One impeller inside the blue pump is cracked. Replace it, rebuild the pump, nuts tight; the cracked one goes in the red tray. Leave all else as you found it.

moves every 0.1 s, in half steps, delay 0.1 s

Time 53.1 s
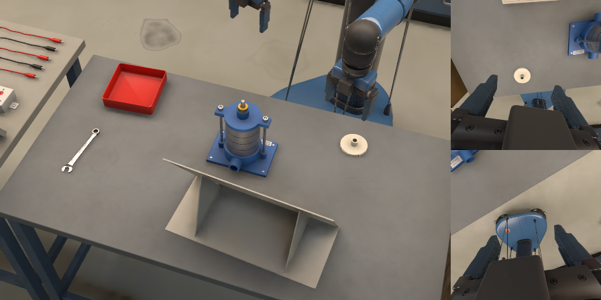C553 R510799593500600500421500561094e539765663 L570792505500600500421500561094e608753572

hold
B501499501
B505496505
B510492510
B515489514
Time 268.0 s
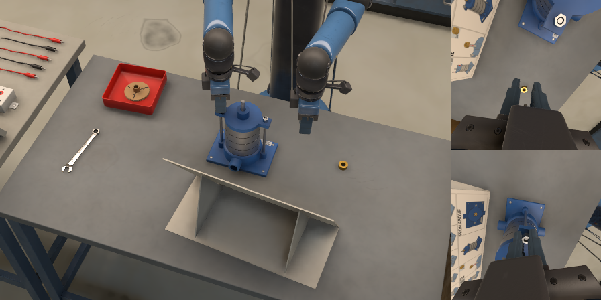C553 R491815525501600500517499599012e489761604 L546813506500600500508500600022e579763578

R500498500500614500500
R500498500500614502500
R500496500500614500500
R500496500500606500510
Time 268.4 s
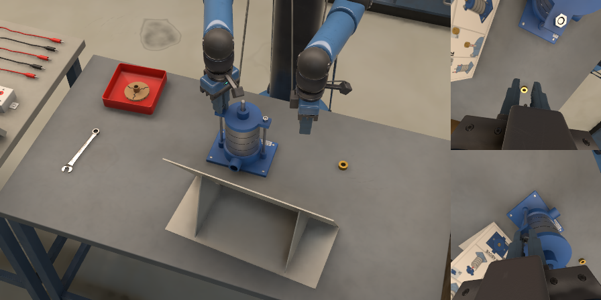C553 R491815525501600500586499550012e489762605 L546813506500600500508500600022e579763578

R500496500500564500509
R500496500500522500500
hold
R500500502500492500500
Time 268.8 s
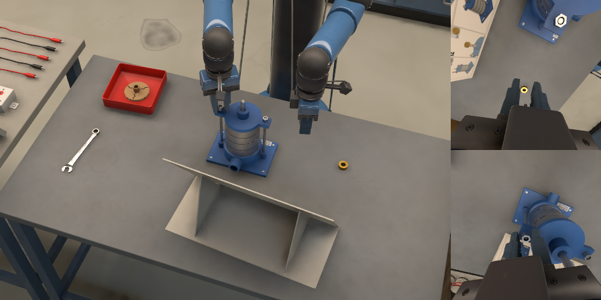C553 R491814524501600500597500523022e489762604 L546813506500600500508500600022e579763578

R500502502500450500500
R500502500500408500500
R500500500500390500500
R500498500500386500500
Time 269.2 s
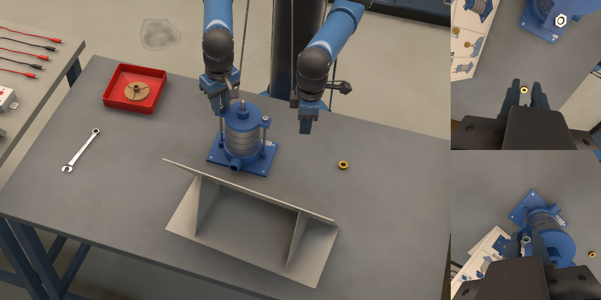C553 R491815524501600500568500573021e489762604 L546813506500600500508500600022e579763578

R500498502500386500500
R502500502500386500500
R502500500500386500500
R500500500500386500500
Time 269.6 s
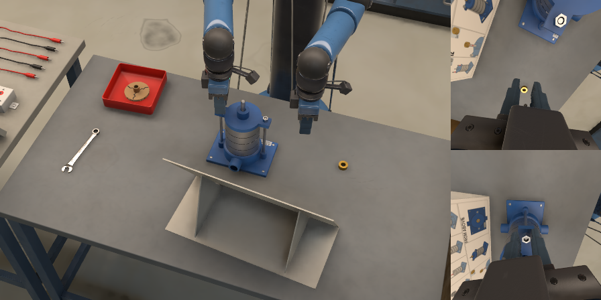C553 R491815525500600500488500599021e489761604 L546813506500600500508500600022e579763578

R498500500500388500500
R500500500500388500500
R500498500500386500500
R500498500500386500500
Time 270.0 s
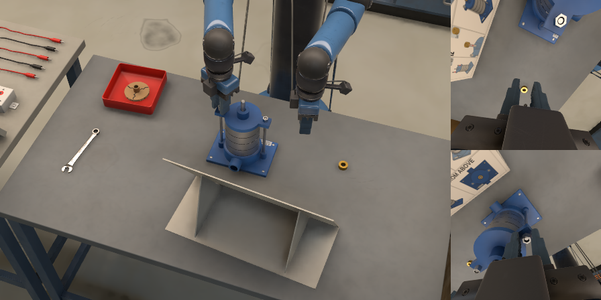C553 R491815525500600500416500554021e489761604 L546813506500600500508500600022e579763578

R500500500500386500500
R500500502500386500500
R500500502500386500500
R500500500500388500500
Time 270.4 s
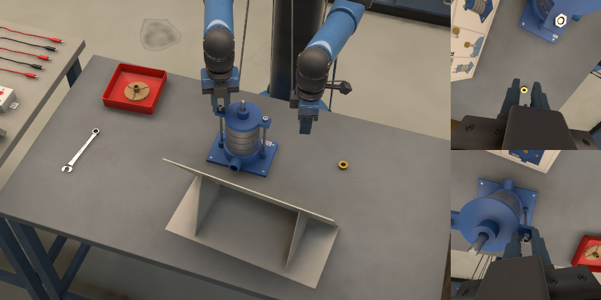C553 R491815525500600500404500470021e489762604 L546813506500600500508500600022e579763578

R500498500500388500500
R500498500500386500500
R500500500500386500500
R500500500500386500500
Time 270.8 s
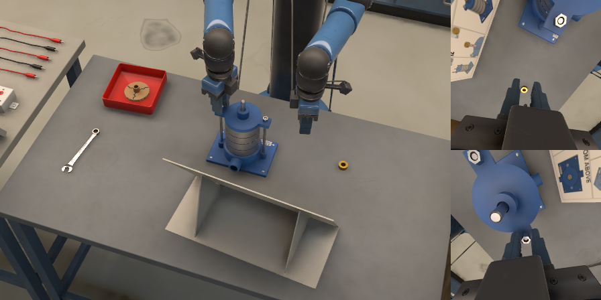C553 R491815525500600500461500408021e489762604 L546813506500600500508500600022e579763578

R500500500500386500500
R500500500500388500500
R500498500500386500500
R500498500500394500479
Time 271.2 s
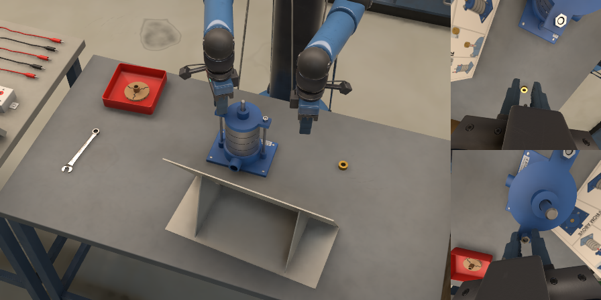C553 R491815525500600500546500411021e489761604 L546813506500600500508500600022e579763578

R500500500498436500500
R500500502498478500500
hold
hold
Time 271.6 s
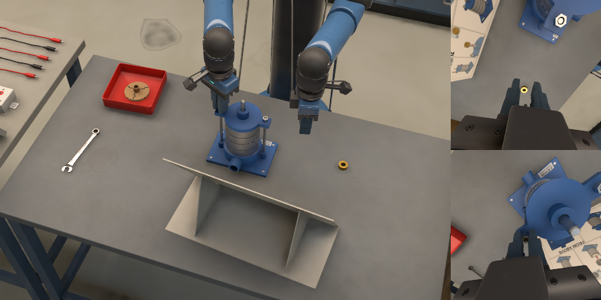C553 R491815525500600499569500428012e489762605 L546813506500600500508500600022e579763578

hold
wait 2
R502498500500548500500
R502498500500598500500
R502498500500612500500
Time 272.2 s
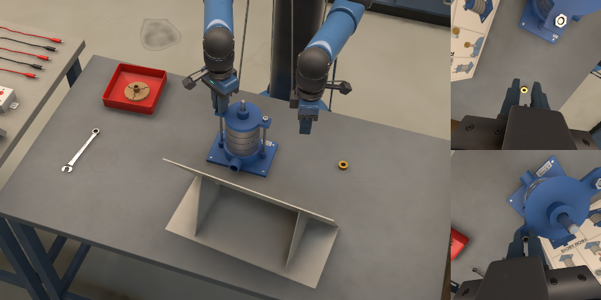C553 R491815525500600499549500413012e489762605 L546813506500600500508500600022e579763578

R502498500500614500500
R502498500500614500500
R502498500500612500500
R502498500500614500500
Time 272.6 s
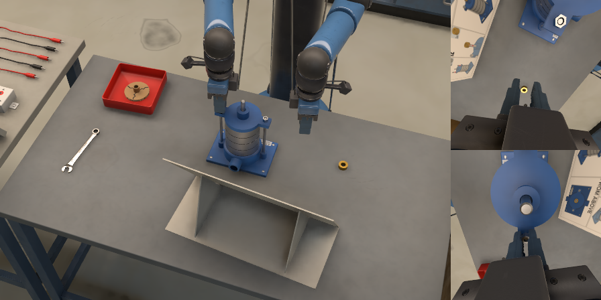C553 R491815525499600500464500407012e489762605 L546813506500600500508500600022e579763578

R502498498500614500500
R502498498500614500500
R502498498500614500500
R502498498500612500500
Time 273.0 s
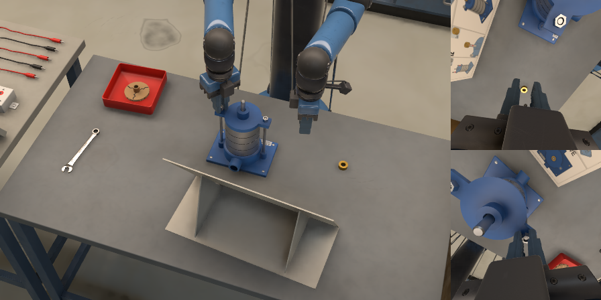C553 R491815525499600501405500468012e489761604 L546813506500600500508500600022e579763578

R502498498498612500500
R500498498498614500500
R500498498500614500500
R500498498500614500500
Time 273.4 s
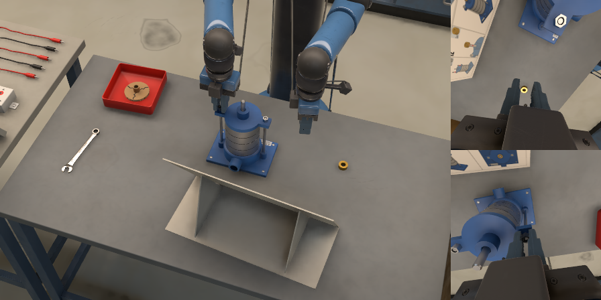C553 R491815525500600501409500542012e489761604 L546813506500600500508500600022e579763578

R500498498500612500500
R500498498500612500500
R500498498500614500500
R500500498500614502500
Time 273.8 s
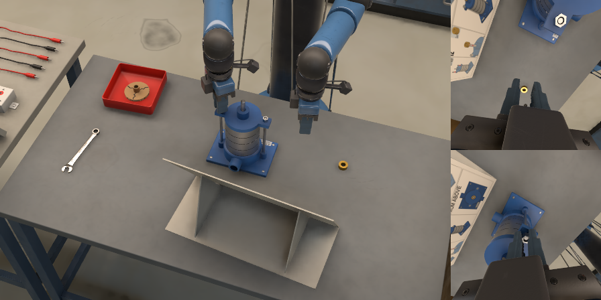C553 R491815525501600501473500596012e489761604 L546813506500600500508500600022e579763578

R500500500500614502500
R500500500500614500500
R500500500500614500500
R500498500500612500500
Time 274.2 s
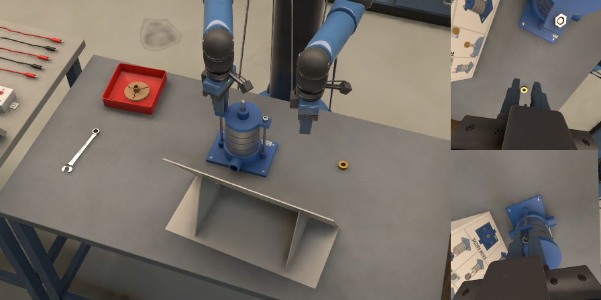C553 R491815525501600500566499575012e489762604 L546813506500600500508500600022e579763578

R500498500500604500510
R500498500500566500509
hold
hold
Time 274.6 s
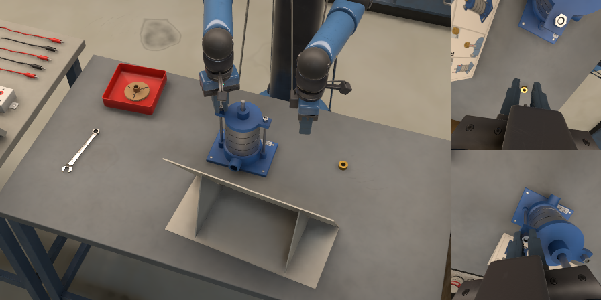C553 R491815525501600500597499524012e489762605 L546813506500600500508500600022e579763578

hold
R500498500500500502500
hold
hold
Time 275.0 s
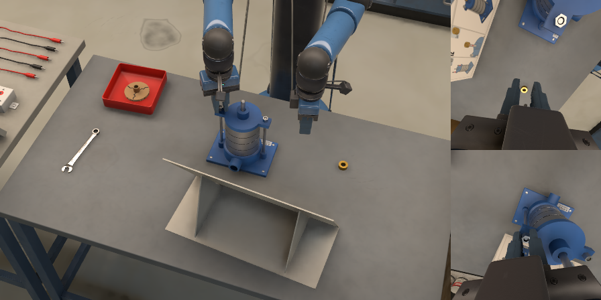C553 R491815524500600500597500524021e489762605 L546813506500600500508500600022e579763578

R500500502500492500500
R500500502500452500500
R500500500500408500500
R500500500500390500500
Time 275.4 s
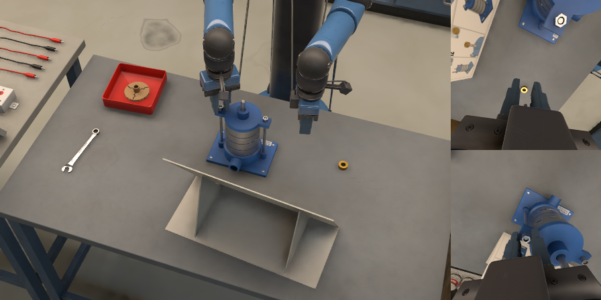C553 R491815525500600500588500548021e489762605 L546813506500600500508500600022e579763578

R500500500500388500500
R500500502500386500500
R500500502502386500500
R500500500502386500500
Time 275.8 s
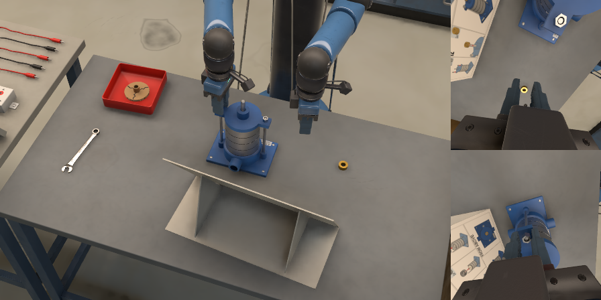C553 R491815525500600500520500598021e489762604 L546813506500600500508500600022e579763578

R502498500500386498500
R500498500500388498500
R500500500500388500500
R500500500500386500500
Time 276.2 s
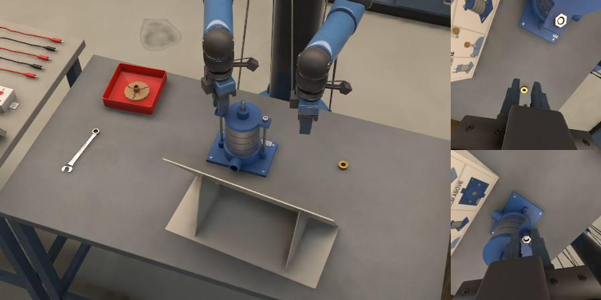C553 R491815525501600501438500579021e489761604 L546813506500600500508500600022e579763578

R500500500500386500500
R500498500500386500500
R500498500500386500500
R500500500500388500500
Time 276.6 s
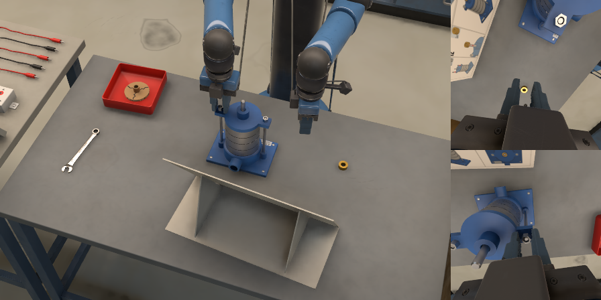C553 R491815525500600501400500503021e489761604 L546813506500600500508500600022e579763578

R500500500500388500500
R500500500500386500500
R500498500500386500500
R500500502500388500500
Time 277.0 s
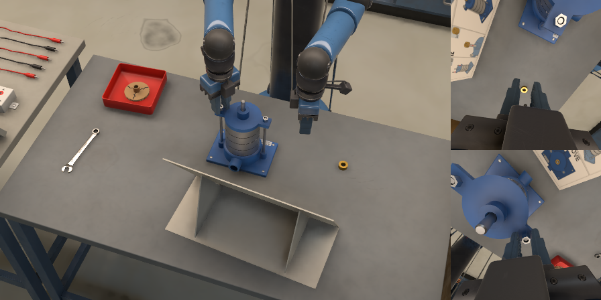C553 R491815525500600500426500433021e489761604 L546813506500600500508500600022e579763578

R500500502500386500500
R500500500500386500500
R500498500500386500500
R500498500500388500500
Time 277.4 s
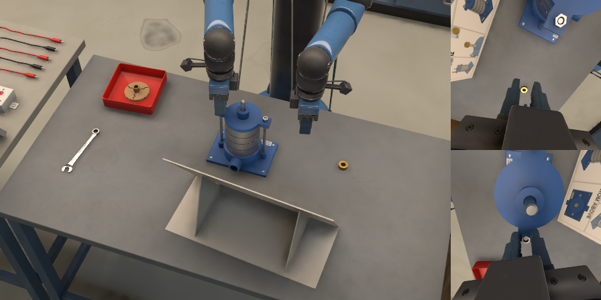C553 R491815525499600500514500401021e489762604 L546813506500600500508500600022e579763578

R500500500500394500479
R500500500500434500500
hold
hold
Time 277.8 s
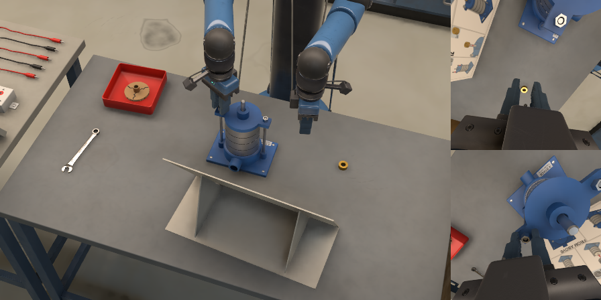C553 R491815524499600500569500428021e489762604 L546813506500600500508500600022e579763578

R500500502500500498500
hold
R502500500500500500500
hold
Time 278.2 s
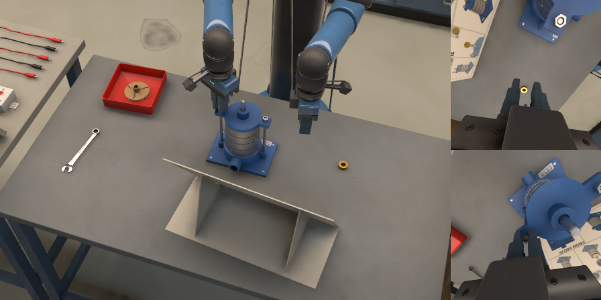C553 R491815525500600500569500428012e489762605 L546813506500600500508500600022e579763578

hold
R502500500500548500500
R502500500500596500500
R502500500500612500500
R502500500500614500500
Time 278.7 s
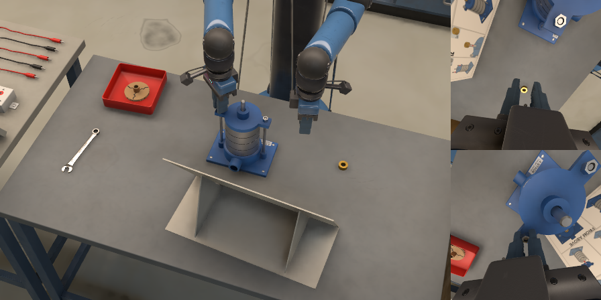C553 R491815525500600500529500404012e489762605 L546813506500600500508500600022e579763578

R502500500500614500500
R502500500500614500500
R502500500500614500500
R502500498500614500500
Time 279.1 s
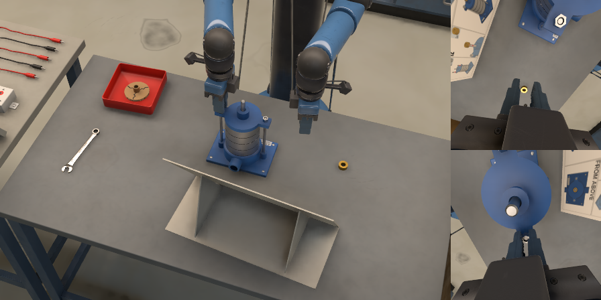C553 R491815525500600500455500411012e489762605 L546813506500600500508500600022e579763578

R502500498500614500500
R502500498500614500500
R502500498500614500500
R502500498500614500500
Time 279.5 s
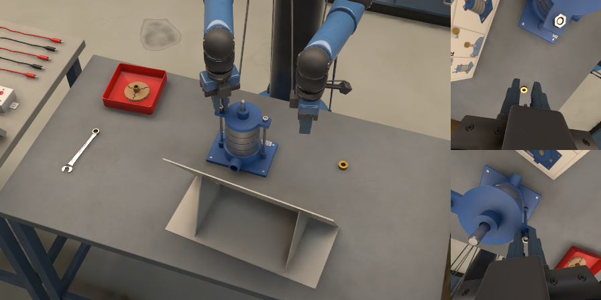C553 R491815525500600501401500489012e489761604 L546813507500600500508500600022e579763578

R500500498500612500500
R500500498500614500500
R500500498500614500500
R500500498500614500500
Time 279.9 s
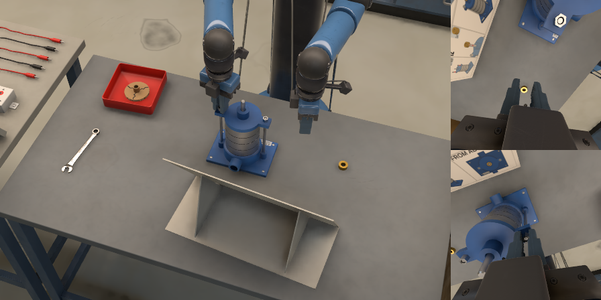C553 R491815525500600501420500560012e489761604 L546813506500600500508500600022e579763578

R500500498500614500500
R500500498500614502500
R500500498500612502500
R500500500498612500500
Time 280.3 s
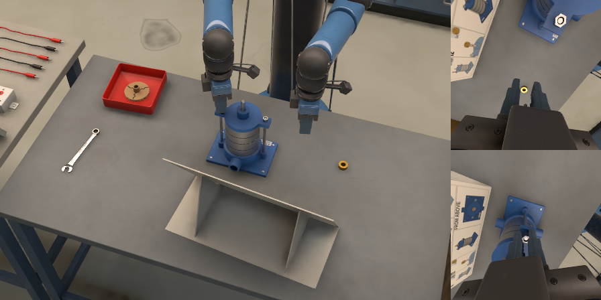C553 R491815525500600501495499600012e489761604 L546813506500600500508500600022e579763578

R500500500498614500500
R500500500500614500500
R500500500500614500500
R500500500500606500510
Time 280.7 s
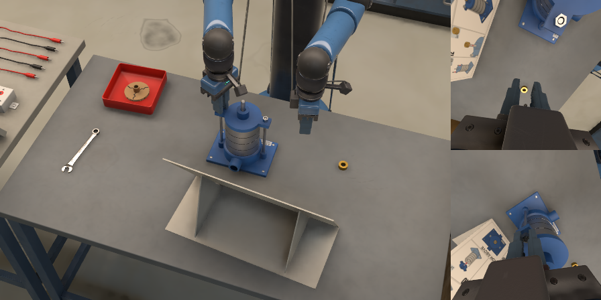C553 R491815525501600500580500560012e489762605 L546813506500600500508500600022e579763578

R500500500500566500509
hold
hold
R500500500500492500500
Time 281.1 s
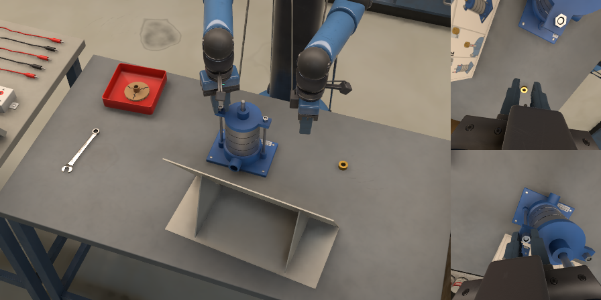C553 R491815525501600499597500523022e489762605 L546813506500600500508500600022e579763578

R500500500500454500500
R500498502500412500500
R500498502500394500500
R500500500500392500500
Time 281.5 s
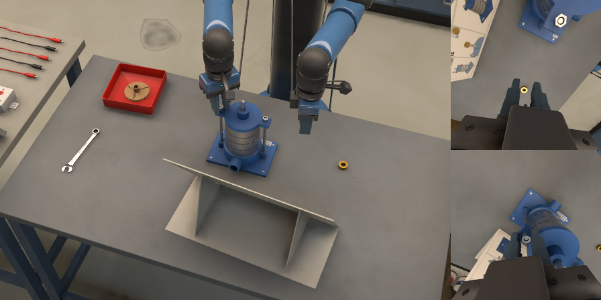C553 R491815525501600500583500555021e489762605 L546813506500600500508500600022e579763578

R500500500500390500500
R500500500500390500500
R500500500500392500500
R500500500500392500500
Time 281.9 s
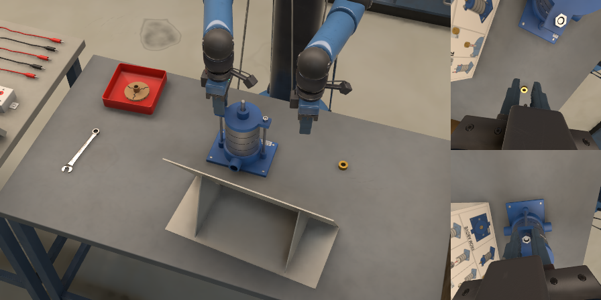C553 R491815525500600500504500600021e489761604 L546813506500600500508500600022e579763578

R500498500500390500500
R500498500500390500500
R500500500500392500500
R502500500500392500500
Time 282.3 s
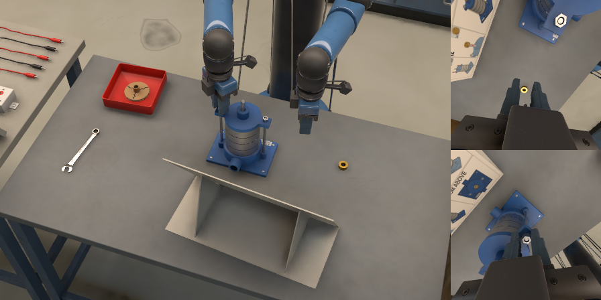C553 R491815525500600500428500570021e489761604 L546813506500600500508500600022e579763578

R502498500500390500500
R500498502500392500500
R498500502500392500500
R500500500500390500500
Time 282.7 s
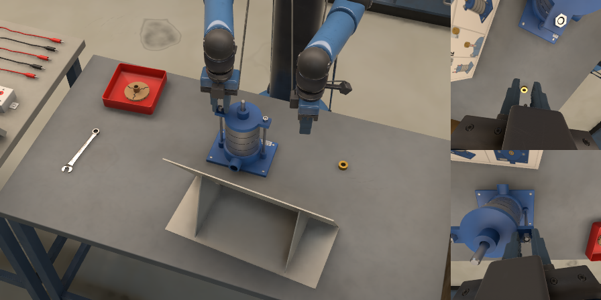C553 R491815525500600500400500494021e489762604 L546813506500600500508500600022e579763578

R500500500500390500500
R500500500500392500500
R500500500500392500500
R500500500500398500479
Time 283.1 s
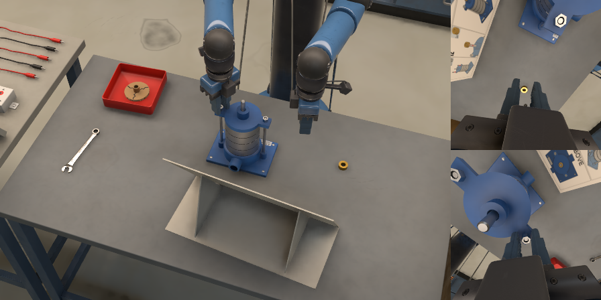C553 R491815525500600500438500422021e489762604 L546813506500600500508500600022e579763578

R500498500500438500500
R500498502500480500500
hold
R500500500500500500500
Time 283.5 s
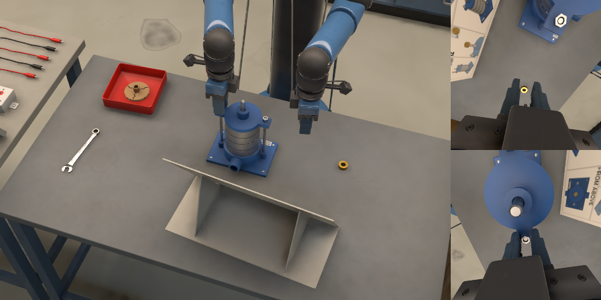C553 R491815525500600500472500404014e489762604 L546813506500600500508500600022e579763578

hold
R500500500500508500500
R500500500500546500500
R500500500500586500500
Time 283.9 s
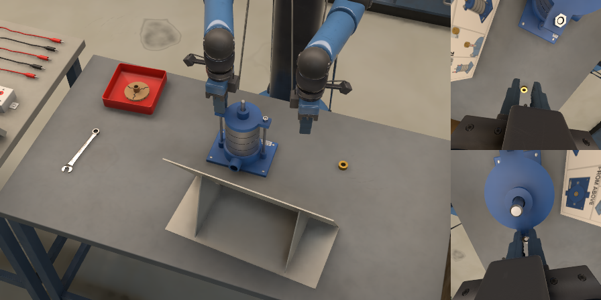C553 R491815525500600500470500405012e489762604 L546813506500600500508500600022e579763578

R500500500500602500500
R500500500500606500500
R500500500500606500500
R500500500500606500500
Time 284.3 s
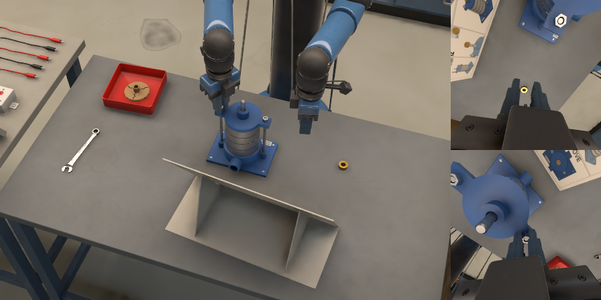C553 R491815525500600500414500449012e489761604 L546813506500600500508500600022e579763578

R500500500500606500500
R500500500500608500500
R500500500500608500500
R502500500500606500500
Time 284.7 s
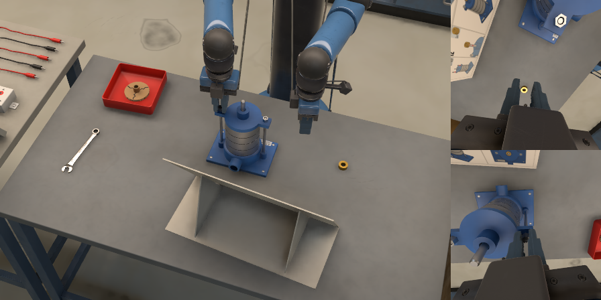C553 R491815525500600500408500538012e489762604 L546813506500600500508500600022e579763578

R502500500500606500500
R502500500500606500500
R502500500500606500500
R502500500500606500500
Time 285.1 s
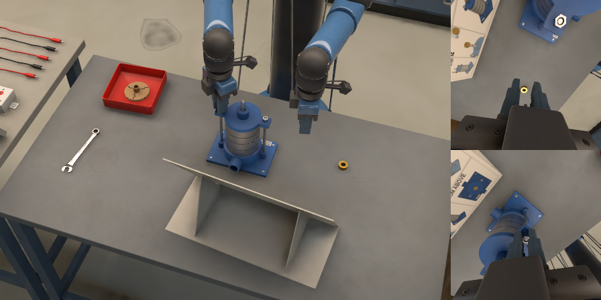C553 R491815525500600500465500594012e489762604 L546813506500600500508500600022e579763578

R502500500500608500500
R502500500500608500500
R502500500500606500500
R502500498500598500500
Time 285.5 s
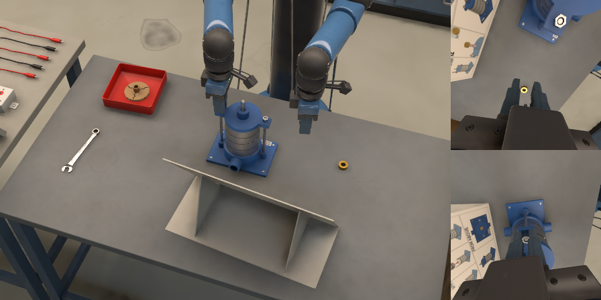C553 R491815525500600500545500589012e489762604 L546813506500600500508500600022e579763578

R502500498500562500500
hold
hold
hold
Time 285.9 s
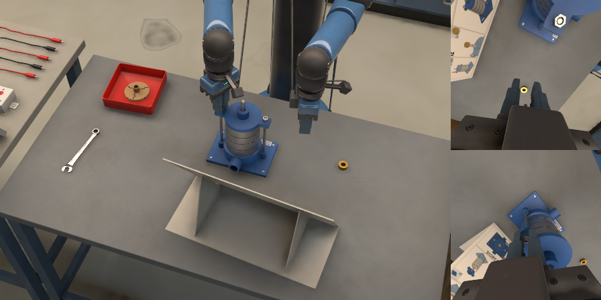C553 R491815525500600500574500567012e489761604 L546813506500600500508500600022e579763578

R500500500
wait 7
R500500500500500500510
hold
hold
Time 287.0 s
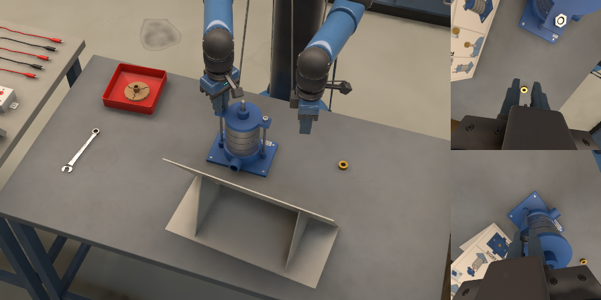C553 R491815525500600500574500567012e489762604 L546813506500600500508500600022e579763578

hold
hold
hold
R500496500 L500498500500498500500
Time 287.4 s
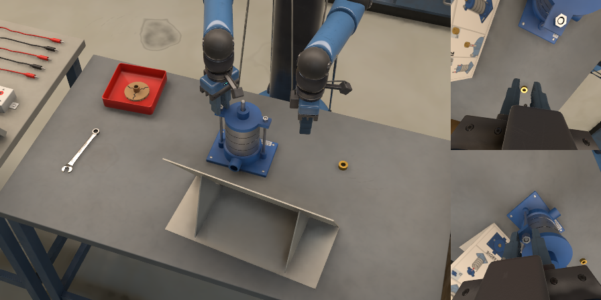C553 R491815525500600500574500567022e489762604 L546813506500600500508500600022e579763578

R500482500 L498492500500488502500
R498470498 L498484500500476504500
R484472498498494500500 L498478500500458506500
R462478500500486500500 L498474500498442510500
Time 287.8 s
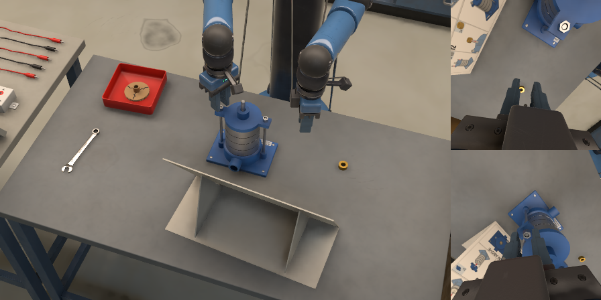C553 R489810524500600500573500569022e488761604 L546810506497600500489500599022e580763578

R432482503500474500500 L498474498496434512500
R408482501500460500514 L498476498496432510500
R398482501500450500500 L498476498494430510500
R394482501500442500500 L498476496492432510500
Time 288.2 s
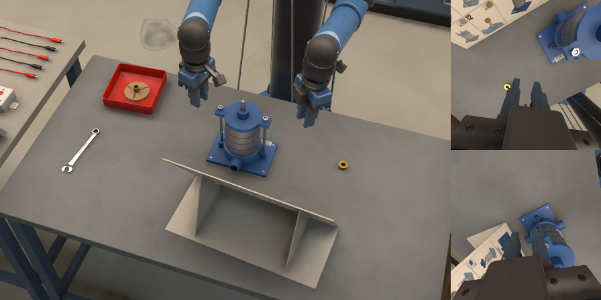C553 R471806525501600500551500586022e483761603 L545805506490599492440500580022e582765582

R396482501500436500500 L498474496492434508500
R396482501500432500500 L500472496492438506500
R396482501500430502500 L502478498494454504500
R396480501500428502500 L502484498496472504500
